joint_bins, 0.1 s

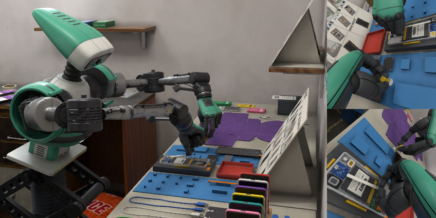R joints 120 37 -104 100 111 -45 -35, 545 3 46, 19 0 -98, 4 100 0, 0, tips 17 38 106, 20 51 108, 6 45 66, -10 42 59, -22 41 53. L joints 95 60 -69 105 95 -65 -13, 561 164 74, 0 0 -100, -57 82 0, 4, tips 15 -36 125, 24 -56 126, 6 -56 125, -10 -43 56, -22 -42 51. Torso joints 129. Base. Camera 907 -1483 614, -29 92 -25, 96 29 -2

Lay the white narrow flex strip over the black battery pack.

126 128 127 129 126 131 129 1 128 128 128 128 128 128 128 128 128 128 128 128 128 128 128 128 128 128 128 128 128 128 0 128 128 128 128 128 128 128 128 128 128 128 128 128 128 128 128 128 128 128
